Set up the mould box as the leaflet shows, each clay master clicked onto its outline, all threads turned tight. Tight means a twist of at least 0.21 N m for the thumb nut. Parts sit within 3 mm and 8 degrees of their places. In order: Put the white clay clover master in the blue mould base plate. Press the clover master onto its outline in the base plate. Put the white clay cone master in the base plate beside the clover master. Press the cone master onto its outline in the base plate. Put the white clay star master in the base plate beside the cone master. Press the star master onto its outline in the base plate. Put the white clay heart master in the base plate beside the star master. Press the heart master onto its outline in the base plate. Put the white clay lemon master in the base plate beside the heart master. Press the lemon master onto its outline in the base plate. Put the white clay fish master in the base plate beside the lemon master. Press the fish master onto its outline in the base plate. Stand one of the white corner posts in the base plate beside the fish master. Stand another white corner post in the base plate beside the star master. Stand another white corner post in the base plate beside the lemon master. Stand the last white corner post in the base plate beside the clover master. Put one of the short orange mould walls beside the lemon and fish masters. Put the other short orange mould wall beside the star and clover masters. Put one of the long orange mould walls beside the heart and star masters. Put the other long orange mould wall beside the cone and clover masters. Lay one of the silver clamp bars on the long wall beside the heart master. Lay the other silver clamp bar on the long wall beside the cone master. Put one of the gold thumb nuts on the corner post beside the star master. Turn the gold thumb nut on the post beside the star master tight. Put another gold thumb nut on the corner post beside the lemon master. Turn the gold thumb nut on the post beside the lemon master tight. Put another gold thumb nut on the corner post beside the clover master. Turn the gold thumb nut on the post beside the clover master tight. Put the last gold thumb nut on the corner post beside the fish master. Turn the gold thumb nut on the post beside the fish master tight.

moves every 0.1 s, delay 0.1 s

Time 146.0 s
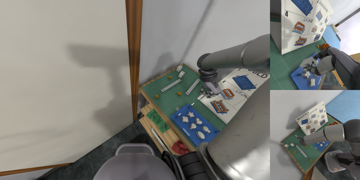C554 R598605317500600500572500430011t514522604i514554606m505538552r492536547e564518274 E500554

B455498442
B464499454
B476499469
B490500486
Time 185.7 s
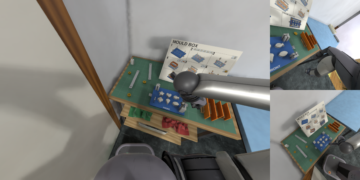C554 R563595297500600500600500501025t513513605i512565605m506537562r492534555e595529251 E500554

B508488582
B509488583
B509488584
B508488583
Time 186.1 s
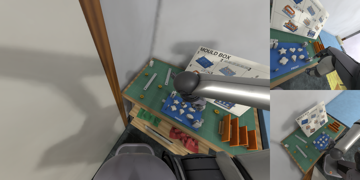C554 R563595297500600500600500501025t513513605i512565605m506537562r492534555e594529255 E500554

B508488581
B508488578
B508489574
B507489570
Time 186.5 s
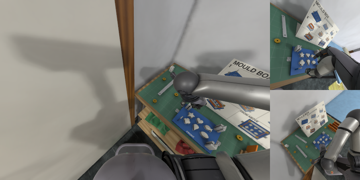C554 R563595297500600500600500501025t513513605i512565605m506537562r492534555e594529254 E500554

B506490565
B506491559
B505492553
B504493546
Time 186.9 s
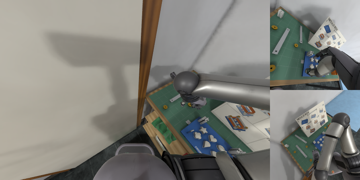C554 R563595297500600500600500501025t513513605i512565605m506537562r492534555e595529251 E500554

B504495538
B503496530
B502497522
B501498513
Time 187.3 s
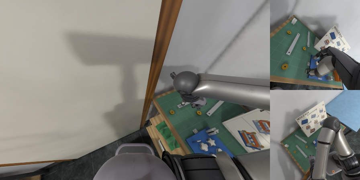C554 R563595297500600500600500501025t513513605i512565605m506537562r492534555e595529252 E500554

hold
hold
hold
R499502500
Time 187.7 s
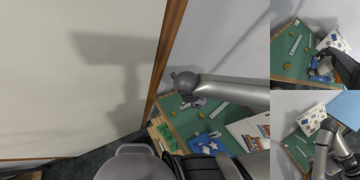C554 R563595297500600500600500501025t513513605i512565605m506537562r492534555e595529251 E500554

R499509500e500509500
R499518500e500518500
R499528500e500526501
R499532500e500529502
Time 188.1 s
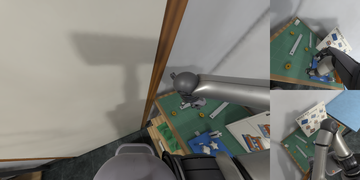C554 R563596297500600500600500501025t513513605i512565605m506537562r492534555e595531252 E500554

R499531500e500529501
R499529500e500529500
R499526500e500529499
R499521500e501528497
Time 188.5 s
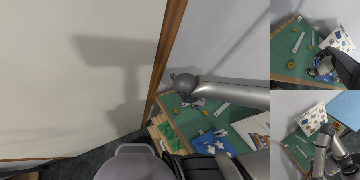C554 R563597297500600500600500501025t513513605i512565605m506537562r492534555e595531252 E500554

hold
hold
hold
hold
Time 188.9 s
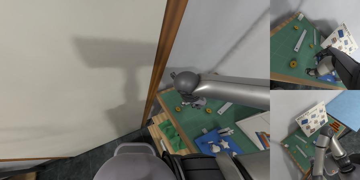C554 R563595297500600500600500501025t513513605i512565605m506537562r492534555e595529251 E500554

R504500504499496499500
R510500510499492499500e511514497
R518500517499486499500e519526495
R525500523498481499500e525538493
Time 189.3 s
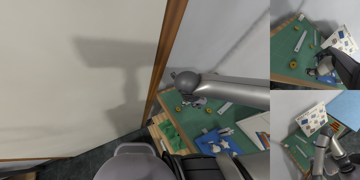C554 R565595299501600500600499506025t513513605i512565605m506537562r492534555e598533251 E500554

R529500527498477498500e527545492
R531500529498476497500e526549491
R531500529498475497500e522550491
R531500529498475497500e519552491
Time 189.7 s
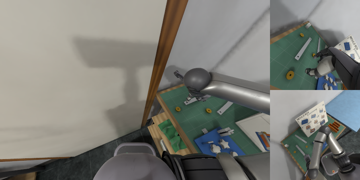C554 R573595306502600498596499527025t513513605i512565605m506537562r492534555e604543249 E500554

R531500529498475497500e516554492
R532500529499475496500e512551492
R532500529499475496500e509546492
R533500529499475496500
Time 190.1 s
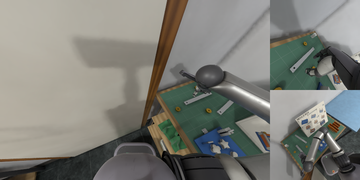C554 R584595316506600497584497554025t513513605i512565605m506537562r492534555e610562246 E500554

R532500529499475496500
R532500529499475496500
R532500529500475496500
R532499529500474496500
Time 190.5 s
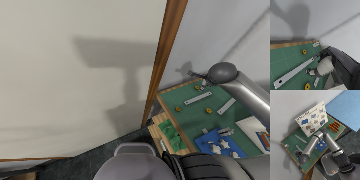C554 R594595326510599498566495575025t513513605i512565605m506537562r492534555e610570244 E500554

R532499529501474496500
R532499529501474496500
R532499529501475496500
R532499528501475497500
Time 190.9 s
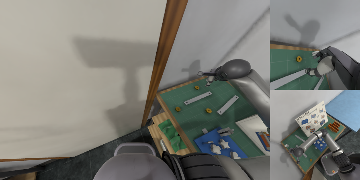C554 R605595335514599501542493590025t513513605i512565605m506537562r492534555e610571243 E500554

R532499528501475497500
R532500528501475497500e499485509
R532499529502474496500e497481513
R531500529502474496500e495479518
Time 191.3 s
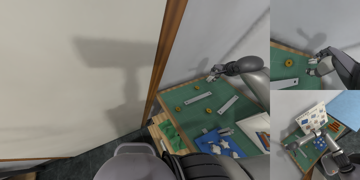C554 R615595344516599505516492598025t513513605i512565605m506537562r492534555e610566246 E500554

R532500529502474497500e493478525
R532502529503475497500e491479532
R532507529503476497500
R530513527504477497500
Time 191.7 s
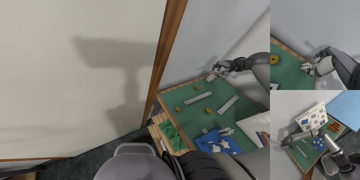C554 R624596352516598510491491599025t513513605i512565605m506537562r492534555e608561252 E500554

R525521523504481497500
R518526517503486498500
R510524510502491498500
R504518505
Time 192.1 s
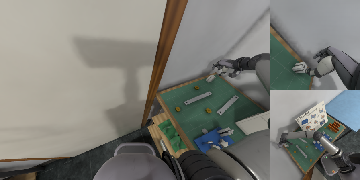C554 R633603361515597517469489594025t513513605i512565605m506537562r492534555e603561266 E500554

R501511501
R500506500
R499503499
hold
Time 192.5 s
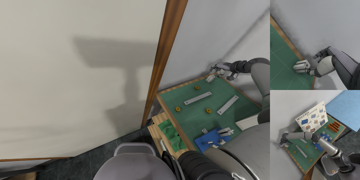C554 R634607361516597518466488593025t513513605i512565605m506537562r492534555e603562267 E500554

R499501499
hold
hold
hold
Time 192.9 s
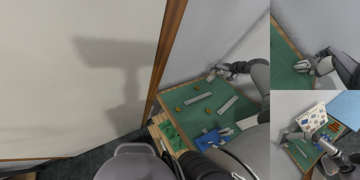C554 R634608361516597518466488593025t513513605i512565605m506537562r492534555e603562267 E500554

hold
hold
R498499500
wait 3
R500505497
R501510496t500505500i500496500
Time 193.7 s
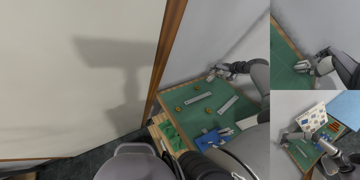C554 R633608362516597518466488593025t513513605i512565605m506537562r492534555e603562267 E500554

R501514495500501501500i500495500
R500512497t500505500
R499508498t500505500i500496500
Rt500505500i500496500
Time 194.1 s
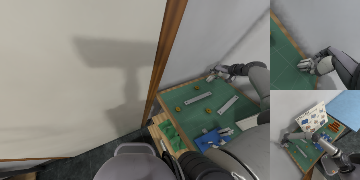C554 R634612361515597518467488593018t513518605i512561605m506537562r492534555e603564266 E500554

Ri500496500
R499500499t500505500i500496500
Rt500502500i500496500
Rt500504499
Rt501510497i502491498m500500498r500500498
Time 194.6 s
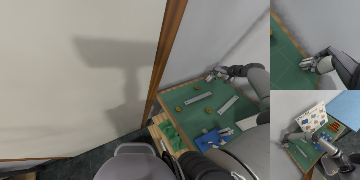C554 R634613360515597518467488594013t513522605i512558605m506537562r492534555e604564266 E500554

Rt501516495i502485495m500500497
R499497499t501516495i502484495r500500497
R499487499t501517495i502483495m500500497
R499473499r500500498
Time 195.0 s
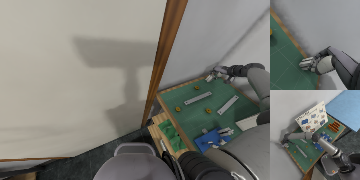C554 R634612360515597518467488594010t513524604i512556605m506537559r492534552e603564266 E500554

R495455498501497500500m500500497r500500498
R490442494501494499500r500500498
R476441486500486500500
R463448478500477500500m500500498r500500498
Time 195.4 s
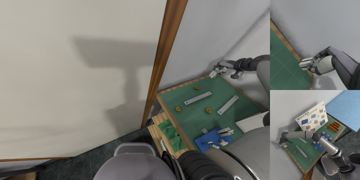C554 R631597359514597519461487591010t513524604i512556605m506537556r492534550e604559264 E500554

R450464470500469500500
R442478465500463500500
R437489462500460500500m500500498r500501498
R434495462500459500500
